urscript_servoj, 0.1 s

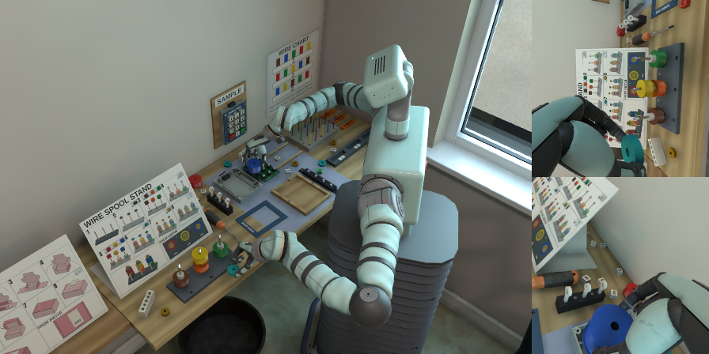R joints 45 57 -46 117 65 -74 87, 484 -146 167, -2 30 -95, 100 8 0, 29, tips 12 10 105, 13 67 105, 5 37 53. L joints -23 89 16 136 60 -47 7, 390 373 233, 46 39 -80, -65 76 0, 17, tips 12 -18 105, 13 -60 105, 6 -37 56. Torso joints 288. Base. Camera 62 1279 1441, 19 -72 -67, -97 -26 0
servoj([0.7813, 0.9941, -0.8100, 2.0414, 1.1268, -1.2833, 1.5187]) # right
rq_move(163) # right
set_thumb([0.012, 0.010, 0.105]) # right
set_index([0.013, 0.067, 0.105]) # right
set_middle([0.005, 0.037, 0.053]) # right
servoj([-0.4050, 1.5525, 0.2743, 2.3780, 1.0550, -0.8233, 0.1303]) # left
rq_move(200) # left
set_thumb([0.012, -0.018, 0.105]) # left
set_index([0.013, -0.060, 0.105]) # left
set_middle([0.006, -0.037, 0.056]) # left
set_torso([0.288])
set_base([0.000, 0.000, 0.0000])

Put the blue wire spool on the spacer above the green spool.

servoj([0.8598, 0.8541, -0.8609, 1.9832, 1.1109, -1.3484, 1.5551]) # right
rq_move(210) # right
set_thumb([0.014, 0.022, 0.103]) # right
set_index([0.014, 0.056, 0.104]) # right
servoj([-0.4066, 1.5515, 0.2756, 2.3779, 1.0553, -0.8220, 0.1284]) # left
rq_move(247) # left
set_thumb([0.013, -0.024, 0.104]) # left
set_index([0.013, -0.053, 0.104]) # left
set_base([0.000, 0.000, 0.0002])
